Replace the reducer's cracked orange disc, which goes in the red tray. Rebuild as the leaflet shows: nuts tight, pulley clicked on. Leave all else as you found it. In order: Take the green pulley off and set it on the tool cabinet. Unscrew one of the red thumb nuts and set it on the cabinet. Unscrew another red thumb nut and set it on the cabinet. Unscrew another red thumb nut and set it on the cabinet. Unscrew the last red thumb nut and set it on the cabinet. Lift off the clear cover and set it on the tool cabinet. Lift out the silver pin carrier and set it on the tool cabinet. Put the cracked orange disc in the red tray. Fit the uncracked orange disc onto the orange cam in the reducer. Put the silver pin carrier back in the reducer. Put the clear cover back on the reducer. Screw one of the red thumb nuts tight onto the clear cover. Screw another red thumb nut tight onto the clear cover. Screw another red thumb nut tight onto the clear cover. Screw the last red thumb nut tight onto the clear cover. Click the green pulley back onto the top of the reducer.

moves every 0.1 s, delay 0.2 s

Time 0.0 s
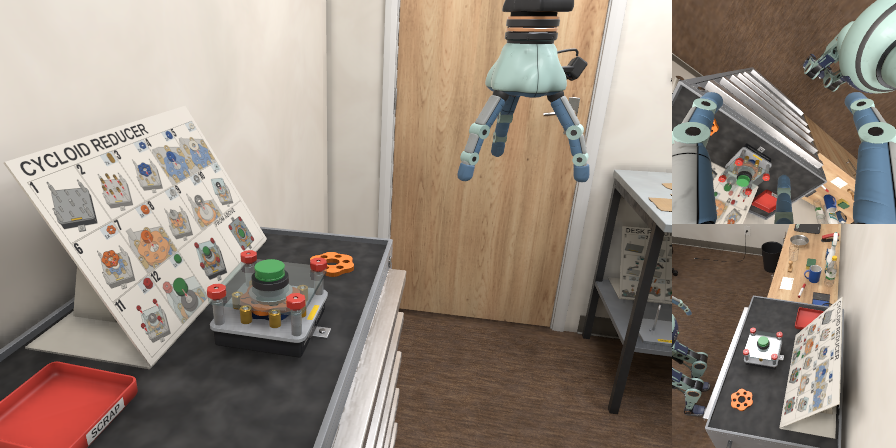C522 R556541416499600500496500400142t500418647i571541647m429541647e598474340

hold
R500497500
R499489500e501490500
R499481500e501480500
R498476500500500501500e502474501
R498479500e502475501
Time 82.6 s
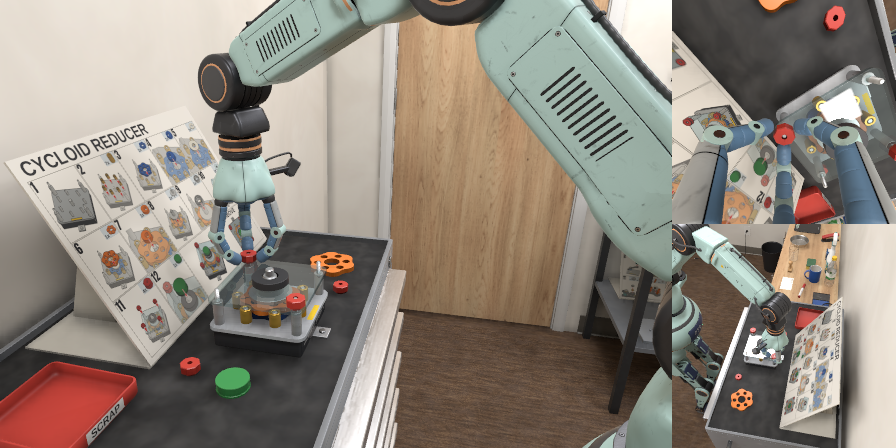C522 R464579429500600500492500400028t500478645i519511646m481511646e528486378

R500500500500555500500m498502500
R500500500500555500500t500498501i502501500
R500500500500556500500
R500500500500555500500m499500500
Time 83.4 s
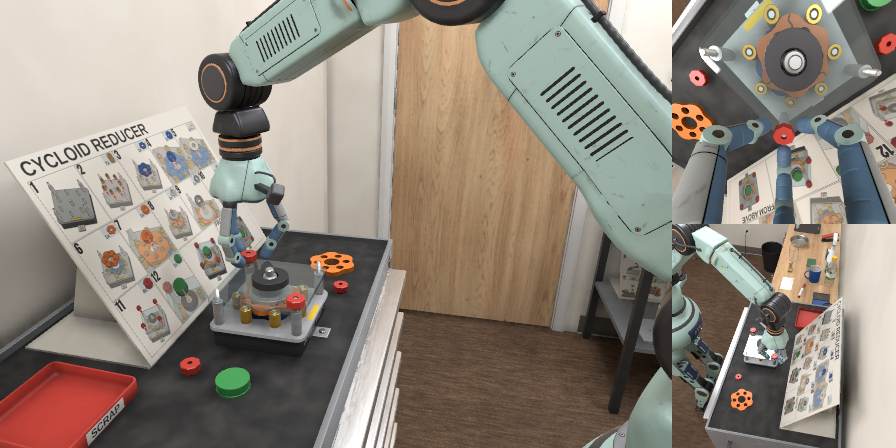C522 R464579429500600501402500519035t500475647i522513646m478513646e528486378

R500499500500555500500
R500500501500556500500
R500500500500556500500
R500500500500556500500
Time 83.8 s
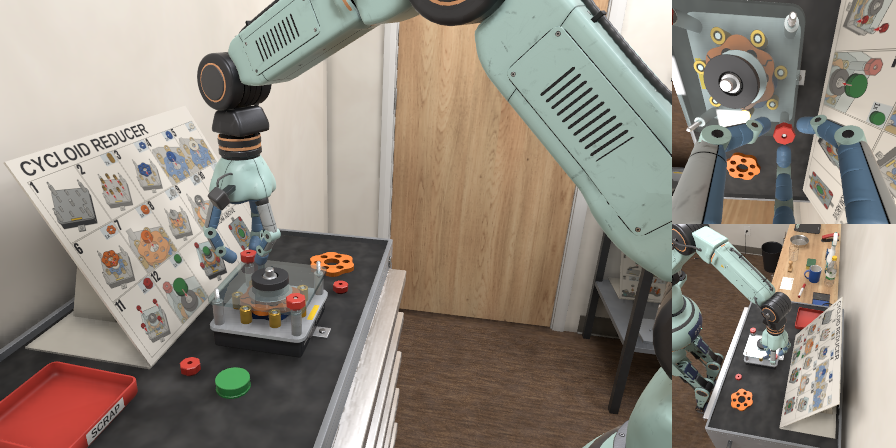C522 R464579429500600500439500580035t500475647i522513646m478513646e528486378

R500500500501557500500
R500500500501555500500
R500500500501556500500
R500500500501555500500
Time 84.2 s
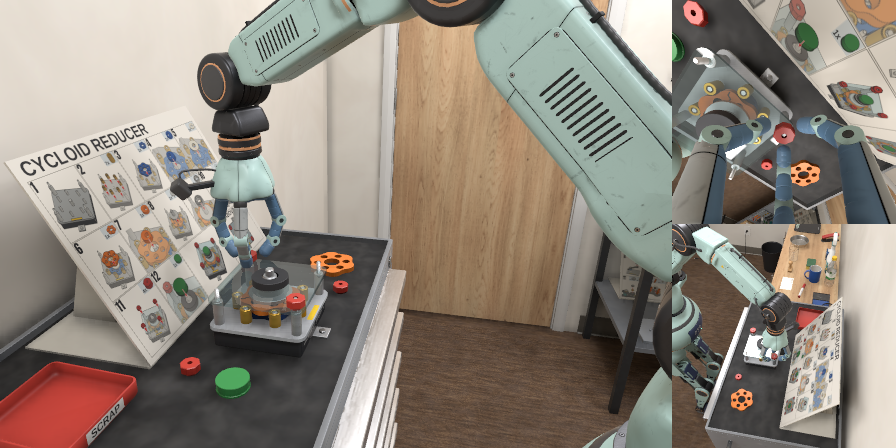C522 R464579429500600500529500596035t500475647i522513646m478513646e528487378

R500500500501556500500
R500499500500556500500
R500499500500556500500
R500500500501556500500
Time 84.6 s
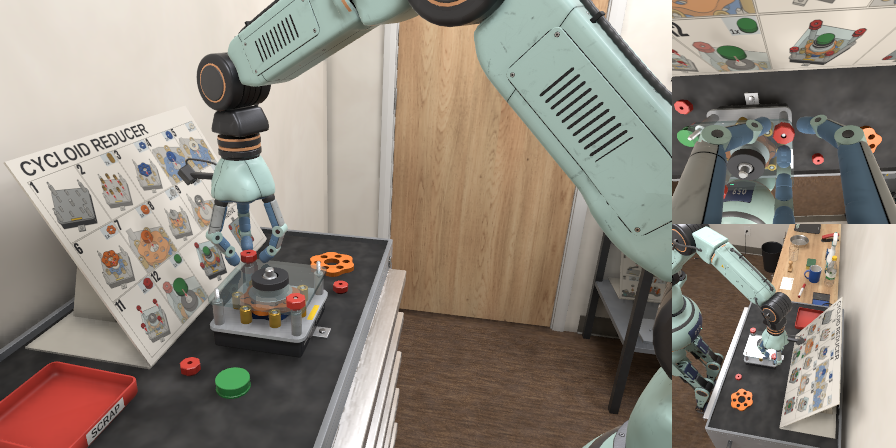C522 R464579429501600500585499552035t500475647i522513646m478513646e528487379

R500500500501555500500
R500500500501543500500
R500500500500521500500
R500500500500506500500
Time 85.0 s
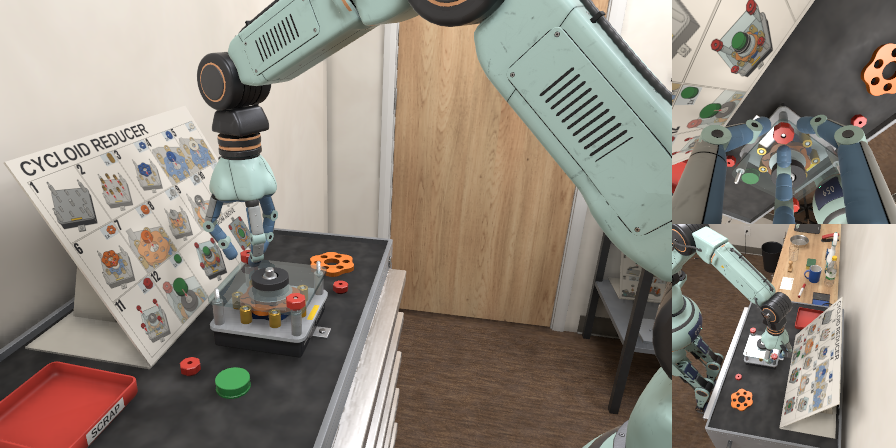C522 R464579429500600500597500474035t500475647i522513646m478513646e528486378

R500500500
hold
Rt500505500i497498500m504498500
hold
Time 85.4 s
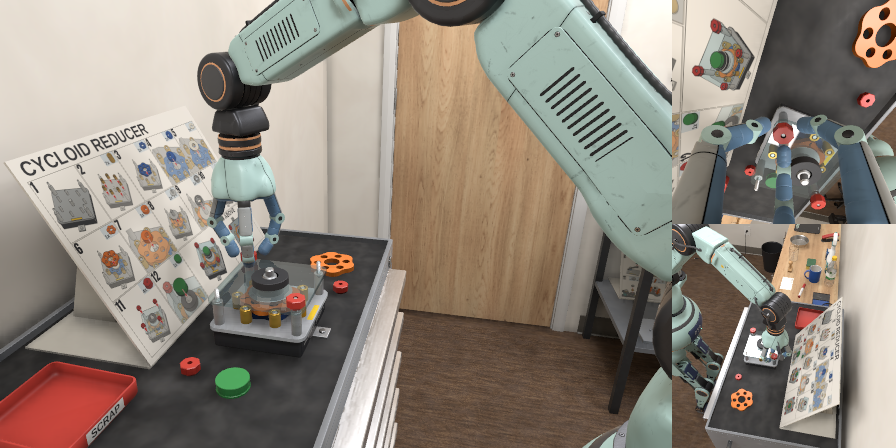C522 R464579429500600500593500464035t500475647i522513646m478513646e528486378

Rt500505500m504498500
Rt500505500i497498500m504498500
Ri497498500m504498500
Rt500501500i497498500
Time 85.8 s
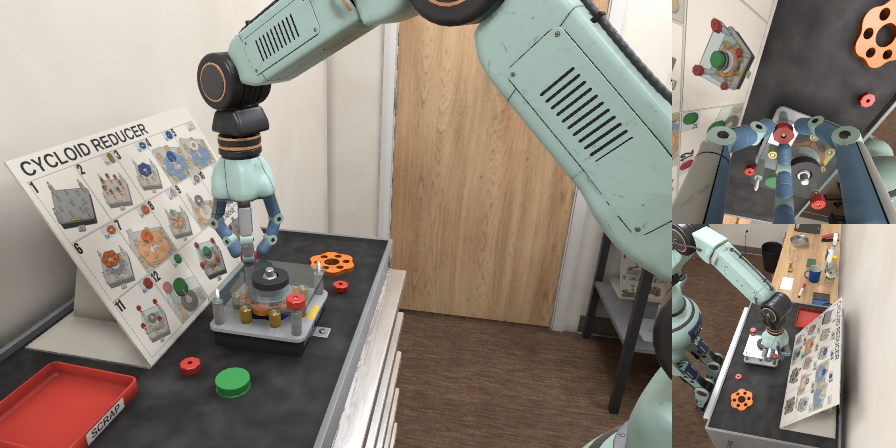C522 R464579429500600500593500464024t500481647i519510646m483510647e528486378

Rt500504498i496498498m505497498
Rt500514493i485492491m516490490
Rt500522488i476486484m525485482
Rt500524487i474485482m528484480
R500499500500488500500t500524487i473485482m528483480
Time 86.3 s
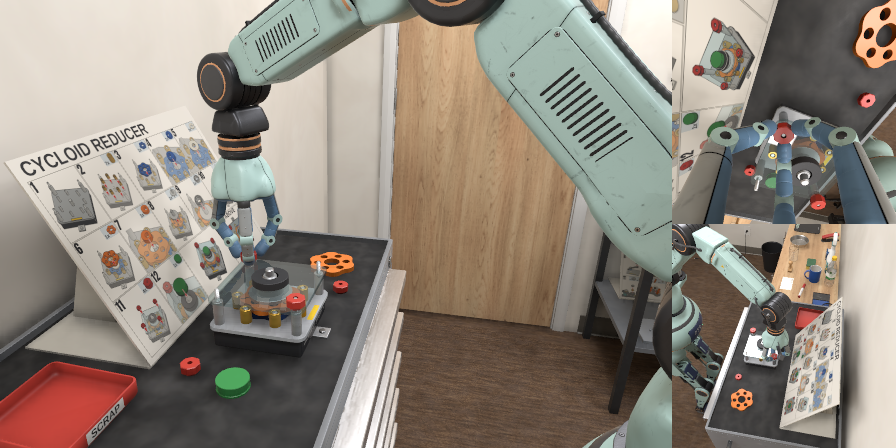C522 R464579429500600500593500464019t500483646i516508645m485509646e528487378

R500499500500466501500t500518491i480489488m522486486
R500499500500451501500t500516492i482490490m520487488
R501500500500447500500t500517491i480489488m522486486
R500500500500445500500t500520489i478487486m525485483
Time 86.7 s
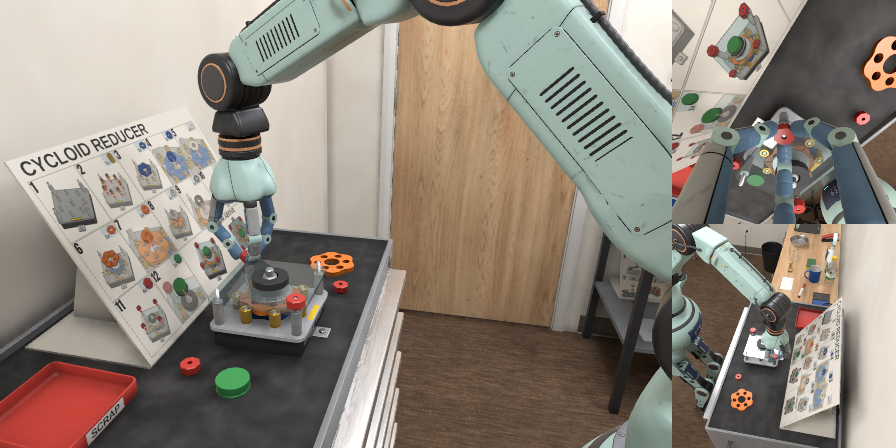C522 R464579429499600500599501516019t500483646i515508645m485509646e528486378

R500500500499447500500t500523487i475486483m527484480
R501500500500446500500i474485482m528483479
R501500500500446500500
R501500500500445500500
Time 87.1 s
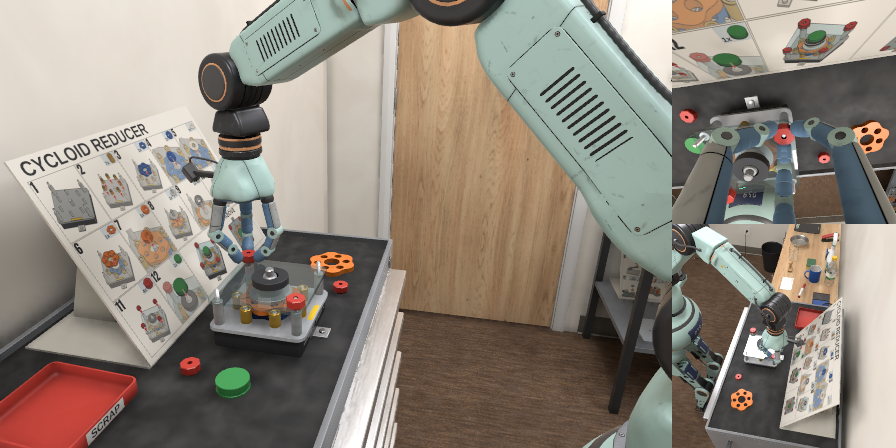C522 R464579429499600500557500582018t500483646i515508645m485509646e528486378

R501500501500446500500
R501499501500445500500i475487483
R501499501500446500500
R501500501500446500500
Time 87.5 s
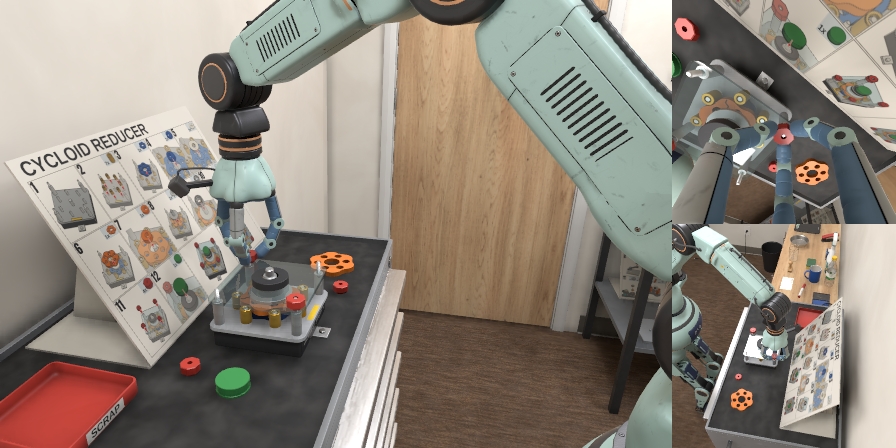C522 R464579429499600500480500598018t500483646i515508645m485509646e528486378

R501500501500446500500
R500499501500446500500
R500499501500446500500
R500500501500446500500
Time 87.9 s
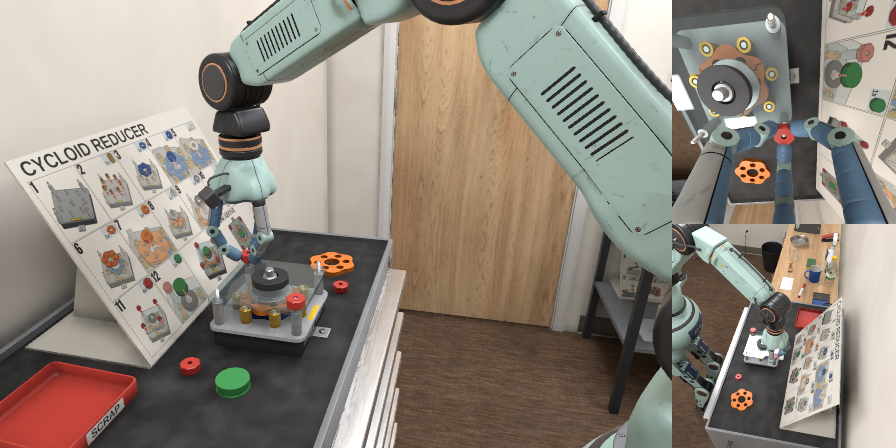C522 R464579429499600500421500561018t500483646i515508645m485509646e528486378

R500500501500446500500
R500499501500446500500
R500499501500447500500
R500499501500445500500
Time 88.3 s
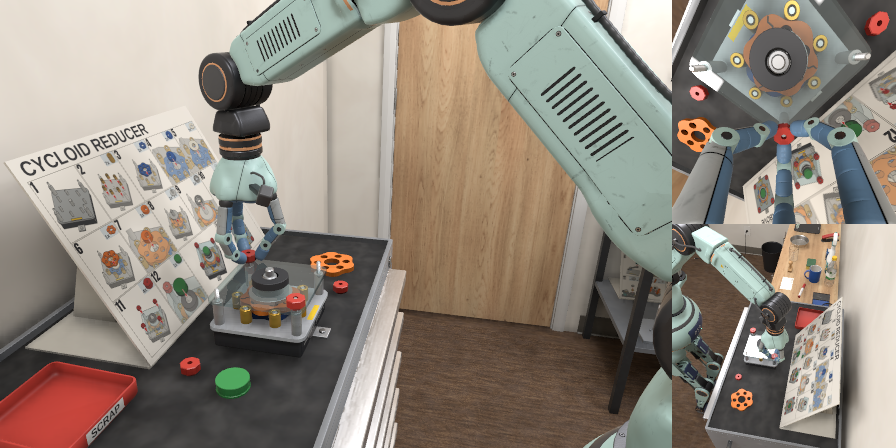C522 R464579429500600500401500486018t500483646i515508645m485509646e528486378

R500499501500446500500
R500499501500446500500
R500499501500445500500
R499499501500445500500
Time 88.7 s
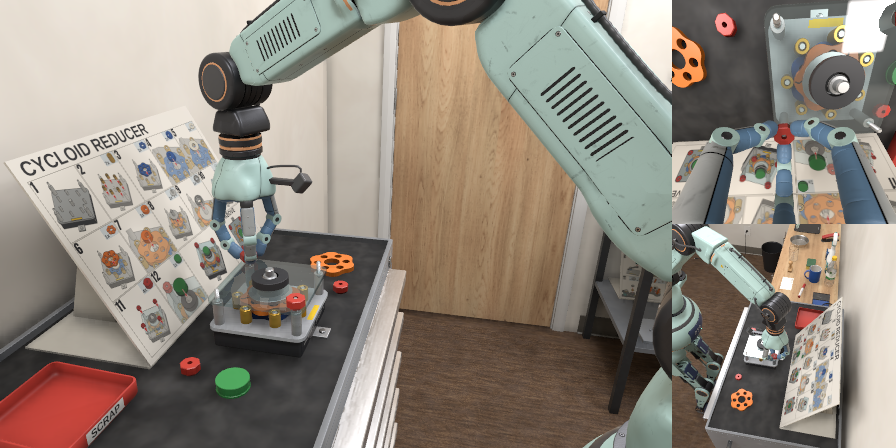C522 R464579429500600500442500418018t500484646i515508645m485509646e528486379

R499499500500446500500
R500499500500447500500m527482480
R500499500500446500500
R500499500500457500500
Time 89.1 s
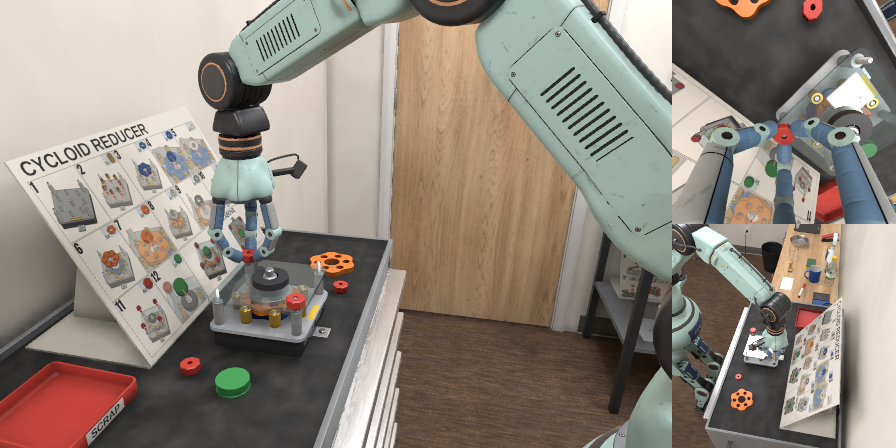C522 R464579429500600500530500404018t500484646i515508645m485509646e528486378

R500499500500480500500t500522487i476487484m527483480
hold
hold
hold
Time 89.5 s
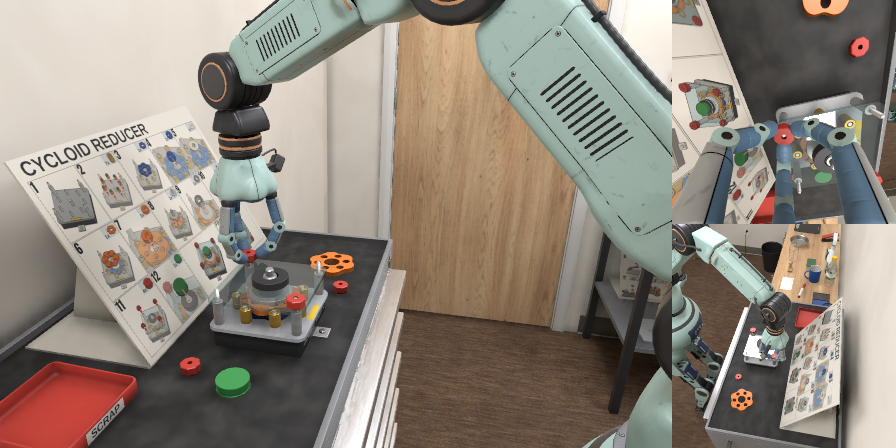C522 R464579429500600500555500416018t500484646i515508645m485509646e528486378

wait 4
R500499500500501500500t500512494i487493493m515490491
R500499500500504500500t500501500i499500500m501500500
R500499500500513500500t500498500i502501500m498501500
R500499500500523500500t500496500i503502500m497502500
R500500500500536500500t500494500i505503500m495502500
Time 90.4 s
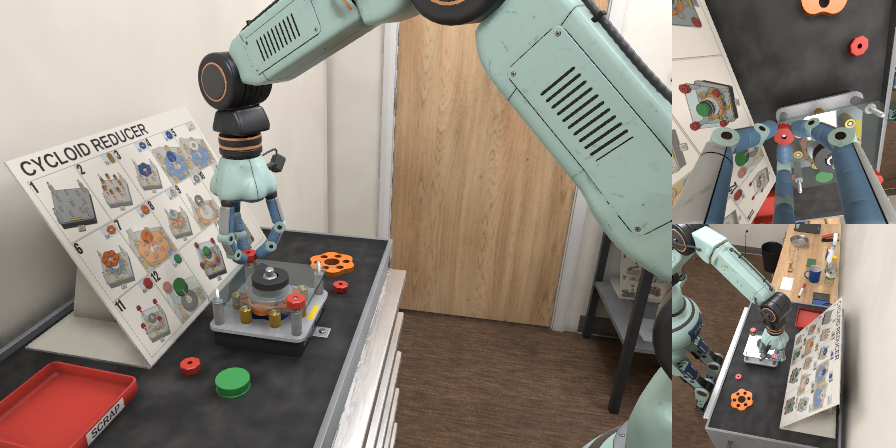C522 R464579429500600500547500412022t500482646i517509646m483510646e528486378

R500500500500547500500t500493500i506504501m495502500
R500500500500551500500t500496500i503502501
R500500500500552500500t500498500
R500500500500552500500
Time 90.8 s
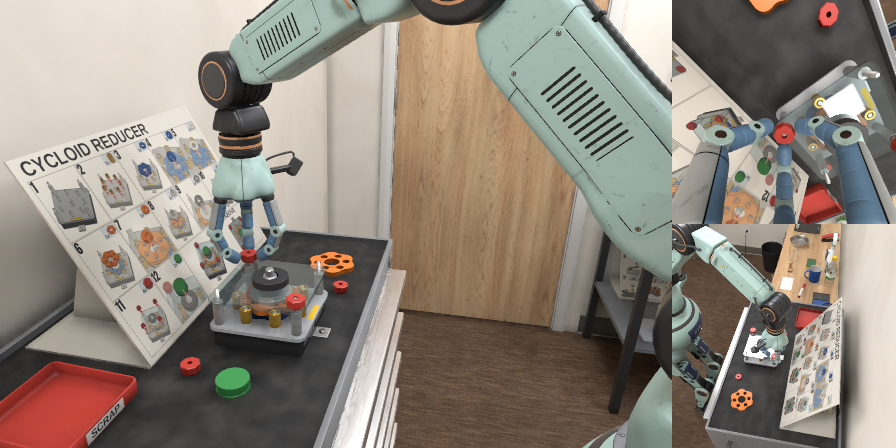C522 R464579429500600500486500401034t500475646i522513646m478513646e529486378

R500500500500553500500
R500500500500552500500
R500500500500551500500
R500500500500551500500
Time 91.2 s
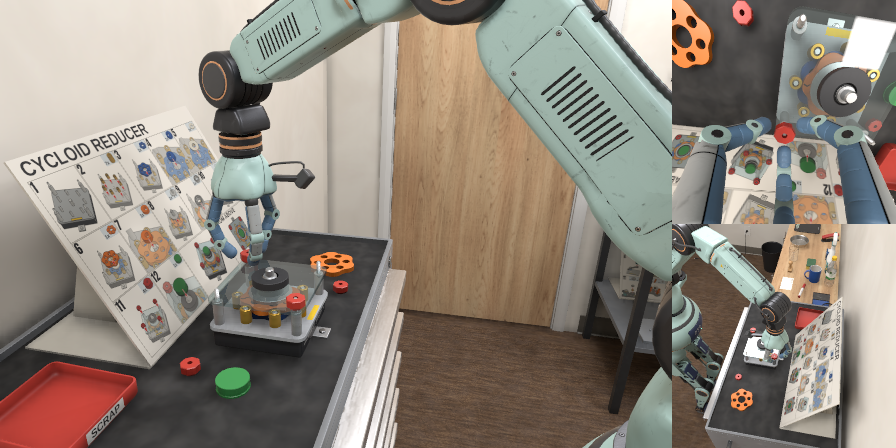C522 R464579429499600500426500433035t500475646i522513646m478513646e529486378

R500500500500552500500
R500500500500551500500
R500500500500552500500
R500500500500553500500
